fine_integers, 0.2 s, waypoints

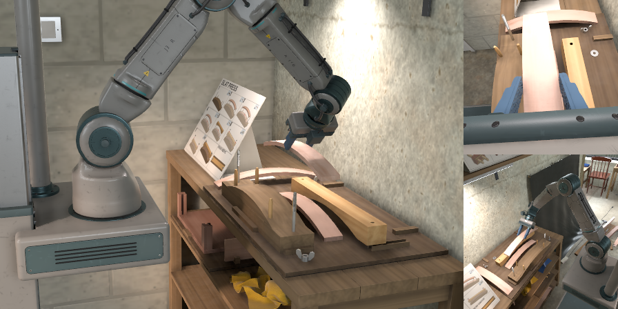R 554 102 212, 0 73 -68, 100 0 0, 50. Base. Camera -91 -1303 596, 30 92 -26, 95 -31 1
55357,10172,21153,-17371,-17348,-7629,4974,0,0,0

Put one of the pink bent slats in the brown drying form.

50635,11141,21085,-17278,-17422,-7595,3765,-1,0,5
